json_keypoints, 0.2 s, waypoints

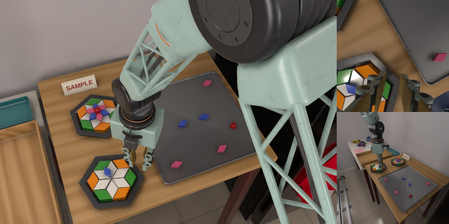R 670 177 84, 0 1 -100, -62 -79 -1, 29. Camera 184 319 1026, 53 -25 -81, -38 -92 4
{"arm": {"points": [669.4, 175.9, 203.8, 685.1, 196.4, 84.0, 654.9, 157.9, 83.5]}}

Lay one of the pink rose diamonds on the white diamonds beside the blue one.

{"arm": {"points": [658.7, 129.9, 199.2, 676.9, 146.9, 79.3, 641.5, 113.1, 79.1]}}
